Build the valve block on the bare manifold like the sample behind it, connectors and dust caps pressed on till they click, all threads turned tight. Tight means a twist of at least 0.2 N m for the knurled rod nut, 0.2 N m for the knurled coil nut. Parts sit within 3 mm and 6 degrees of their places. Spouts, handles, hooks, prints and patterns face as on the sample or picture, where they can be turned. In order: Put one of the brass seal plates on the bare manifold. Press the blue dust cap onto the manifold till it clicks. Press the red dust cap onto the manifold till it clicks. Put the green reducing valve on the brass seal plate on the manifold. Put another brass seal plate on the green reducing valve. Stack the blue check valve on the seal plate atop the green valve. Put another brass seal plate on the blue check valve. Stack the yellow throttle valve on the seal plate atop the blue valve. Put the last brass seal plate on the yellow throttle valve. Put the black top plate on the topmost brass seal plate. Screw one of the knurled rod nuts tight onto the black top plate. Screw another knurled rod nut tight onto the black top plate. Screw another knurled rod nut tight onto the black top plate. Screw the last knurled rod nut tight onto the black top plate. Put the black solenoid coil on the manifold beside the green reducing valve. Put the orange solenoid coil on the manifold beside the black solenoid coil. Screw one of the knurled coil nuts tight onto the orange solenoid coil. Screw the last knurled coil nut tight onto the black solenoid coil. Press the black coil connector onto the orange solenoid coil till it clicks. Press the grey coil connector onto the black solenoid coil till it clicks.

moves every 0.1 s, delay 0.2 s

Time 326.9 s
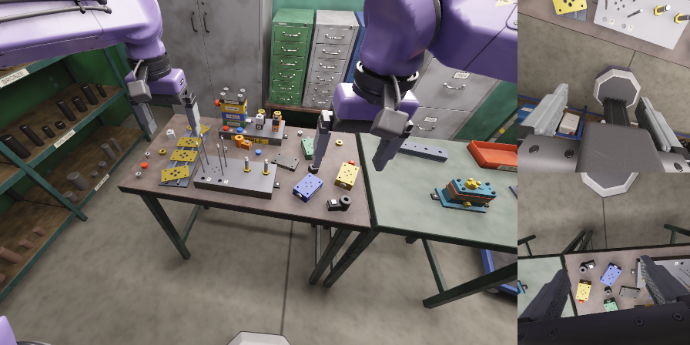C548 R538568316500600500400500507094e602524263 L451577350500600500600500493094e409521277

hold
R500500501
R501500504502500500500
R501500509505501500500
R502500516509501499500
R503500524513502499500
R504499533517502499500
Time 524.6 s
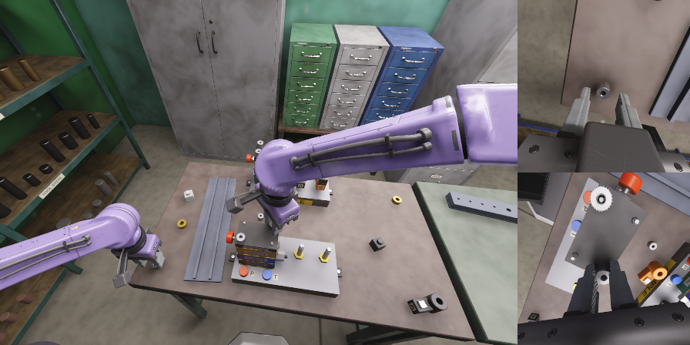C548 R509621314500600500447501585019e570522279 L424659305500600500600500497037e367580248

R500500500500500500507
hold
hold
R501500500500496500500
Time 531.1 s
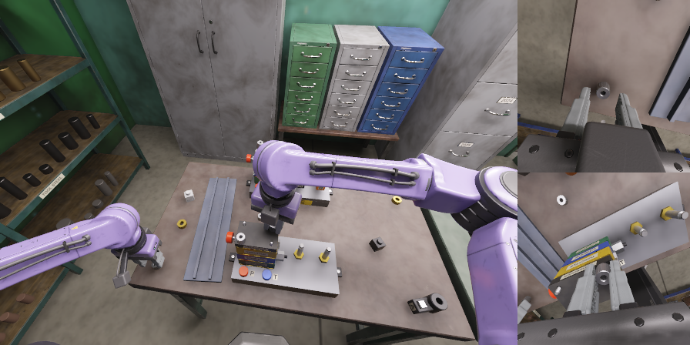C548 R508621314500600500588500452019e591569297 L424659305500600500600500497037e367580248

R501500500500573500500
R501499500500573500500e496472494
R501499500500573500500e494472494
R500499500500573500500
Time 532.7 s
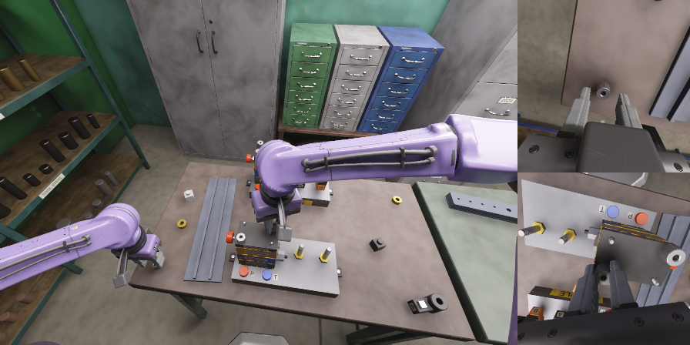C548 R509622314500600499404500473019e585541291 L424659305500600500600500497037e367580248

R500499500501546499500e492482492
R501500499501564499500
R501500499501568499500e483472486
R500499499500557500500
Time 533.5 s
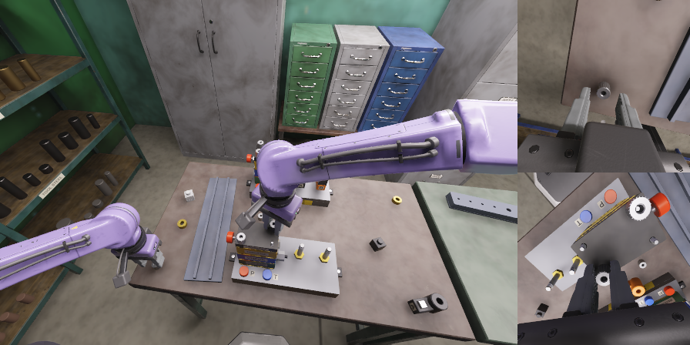C548 R509622314500600500418500558020e579531286 L424659305500600500600500497037e367580248

hold
hold
L500508500
L500515500
L500520500
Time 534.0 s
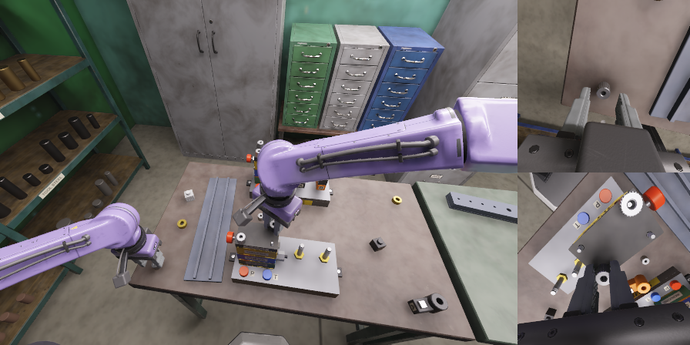C548 R509622314500600500422500563019e578530285 L424659305500600500600500497037e367580248

L500519500
L500514499
hold
hold
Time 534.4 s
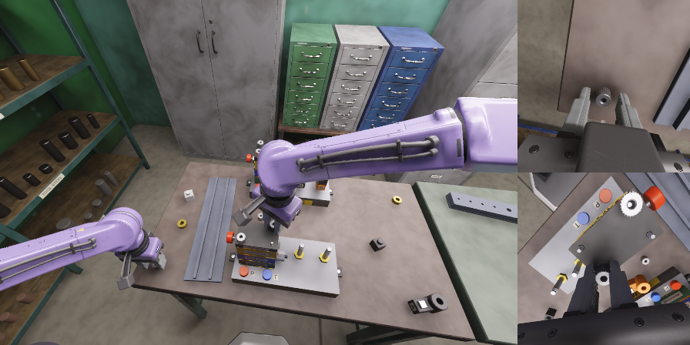C548 R509622314500600500422500563019e578530285 L424664305500600500600500497037e367579251

R501499500500500499510 L501500500500500500463
R501499500500500499507
hold
R500500500500500500500 L500500500
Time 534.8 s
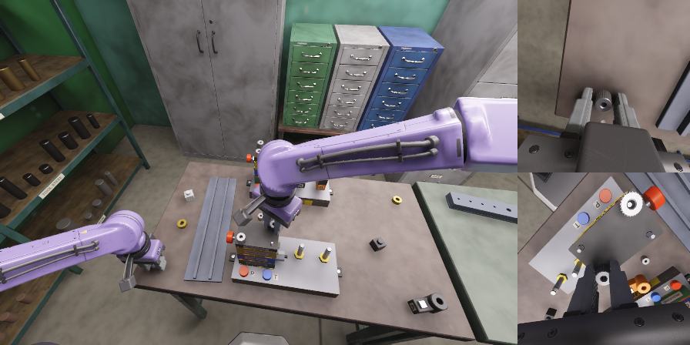C548 R509622314500600500422500563024e578530285 L424666305500600500600500497019e368578252

R500500500500497500500 L500498500
R500500499500478500500e508511506 L502490500500499500500
R500499499500457500500 L507480501500497500500
R500498499500440500500e518526513 L519467503500492500500
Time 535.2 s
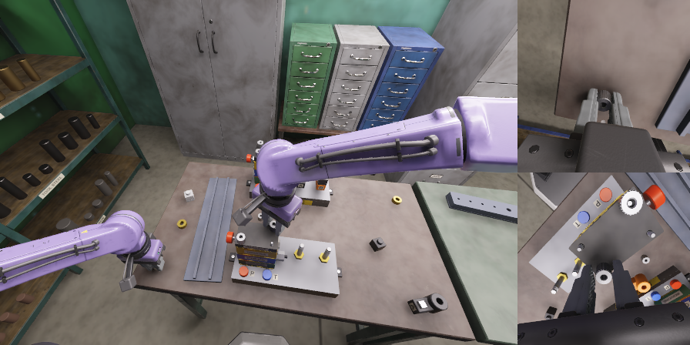C548 R509621314501600500422501562026e578529285 L424666305500600500600500497019e368578252

R501496500500436501500 L532457505500487500500
R501487501500452500500 L542451507500483500500
R504478500500471500500 L546448507500481500500
R517474495500482500500e522498489 L549448507500479500500
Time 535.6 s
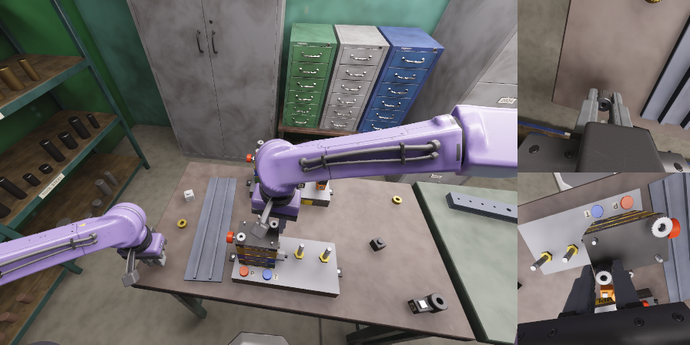C548 R509621314501600500401501512026e583536289 L429657306500600500600500505019e368577254

R533477489500483500528e538502482 L550449507500479500500
R548488484499479500500e550510478 L552450507499478500500
R557499483499476500500e555516474 L554451507499478499500
R560509482499475500500e557523471 L555452508500477499500
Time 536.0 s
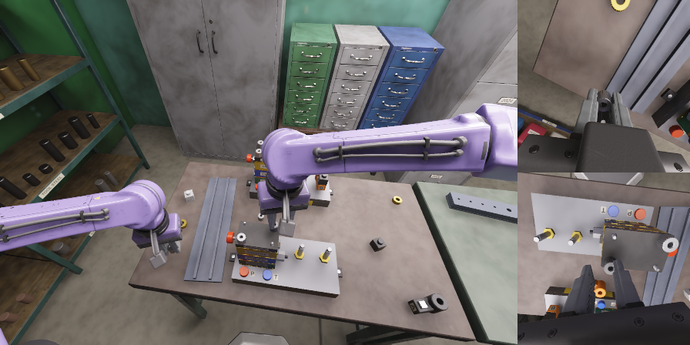C548 R513614312500600500402500482041e590537286 L444641309500600501596500527019e374565268

R560515481500475500500e556528467 L555453508500477499500
R559519480500475499500e555533463 L555455508500476500500
R560521480500474499500e551536458 L557458508500476499500
R560523480499474499500e548539453 L558463508500476500500
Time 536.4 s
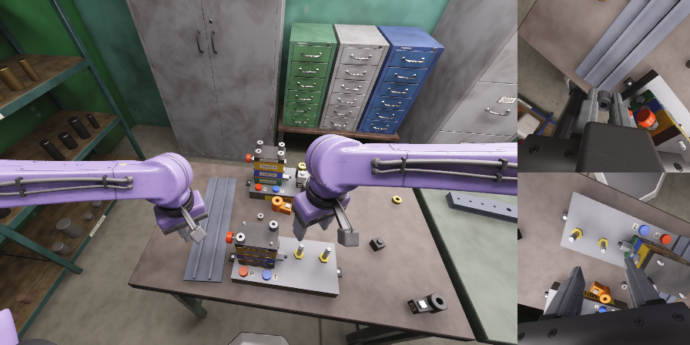C548 R531615307500600500410500456054e608543277 L461625311500600500587500550019e385549281

R560525480499474499500e543542448 L558471508500476499500
R560526480499475499500 L552488507500479499500
R560527480500475499500 L542504506500483499500
R559527480500475499500 L527515504500489499500
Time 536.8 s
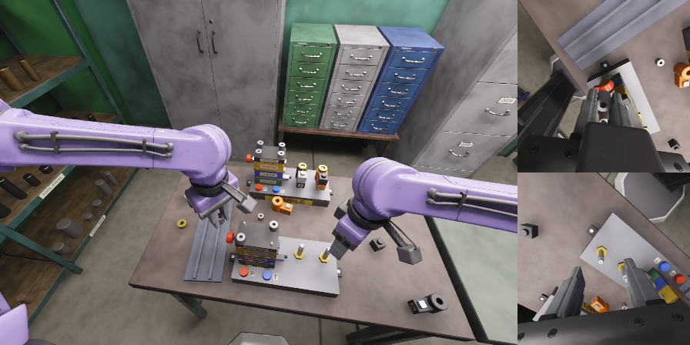C548 R551622301500600500427500432054e624556263 L479613314499600500570501572019e403535288

R559527479500474499500 L513518503e516504511
R559528480499474499500 L504513501e506505507
R559528480499474499500 L500507501501499500500e501504504
R559530480499474499500 Le500502501
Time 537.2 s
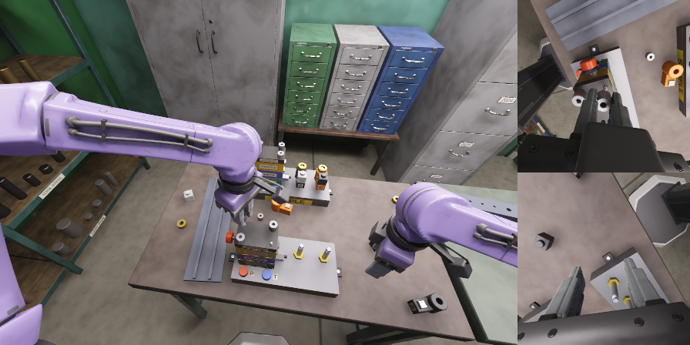C548 R570630295500600500449500414054e633571241 L490615316500600499558500581019e414532293

R560530480500474499500
R560531479499475500500
R559530480499475500500
R555528481499477499500
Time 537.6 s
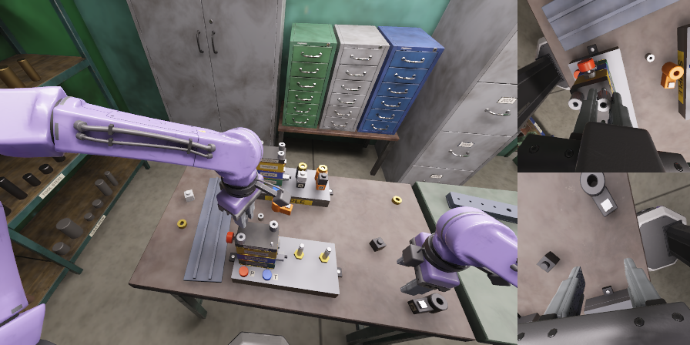C548 R589639290500600500476500403054e633584218 L491617316500600500557500582019e415533294

R548525484500479499500
R537519487500484499500
R527514491500489499500
R515508495
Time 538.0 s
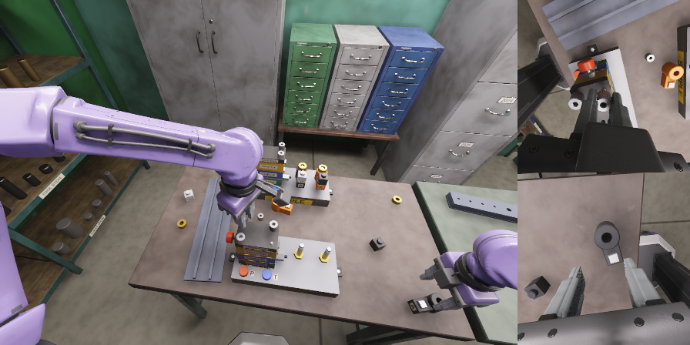C548 R607648284500600500503500400054e627592202 L491617316500600500557500582019e415533294

R508504498500497499500
R502501499500499500500
hold
hold
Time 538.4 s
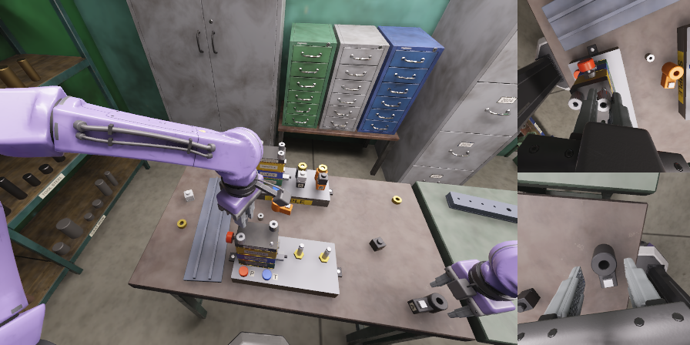C548 R614652282500600500512500401054e624594199 L491617316500600500557500582019e415533294

hold
R500500500 L500501499499483500500e513480489
L500501499499465500500e528461476
L501501500500452500500e542448463
L501501501501446500500e551448456
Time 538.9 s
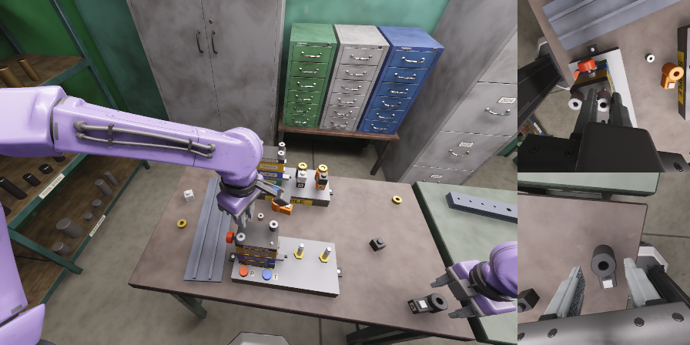C548 R614652281500600500513500401054e624594198 L491617316500600500554500584019e415532293

L500500501501445500500e557455453
L499500502501444500500e565462449
L498501502500444500500e573471446
L499501502501447500500e576482446
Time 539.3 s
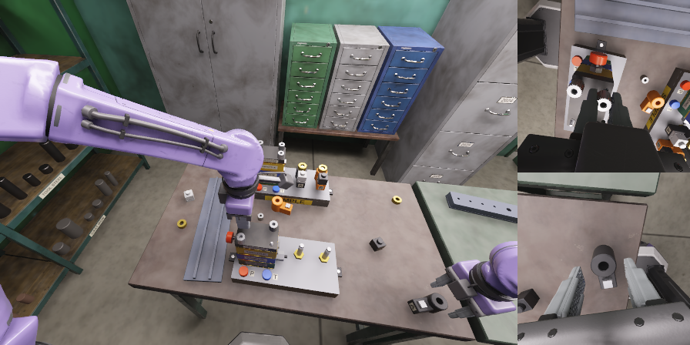C548 R614652282500600500513500401054e624594199 L491618316500600499501501600019e430516281

L500502503501462500500e558492461
L501503502501479500500
L500505501
L499506501
